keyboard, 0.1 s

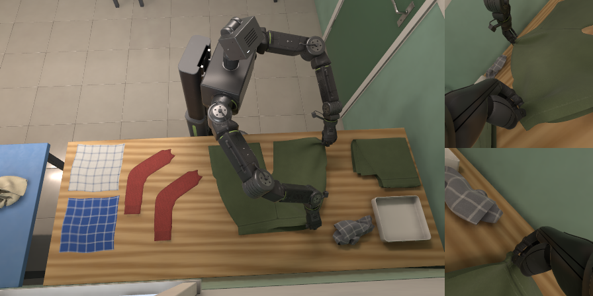R 429 1378 189, 7 100 0, 25 -2 -97, 0, tips 16 41 101, 19 52 106, 4 44 103, -10 44 102, -24 46 92. L 520 1343 591, 6 100 0, -4 0 100, 0, tips 14 -39 101, 18 -50 105, 2 -50 105, -11 -43 102, -23 -45 92. Base. Camera 2217, 0 92 38, 100 0 0

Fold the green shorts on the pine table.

R> a5 r7 l1 L> a7 r13
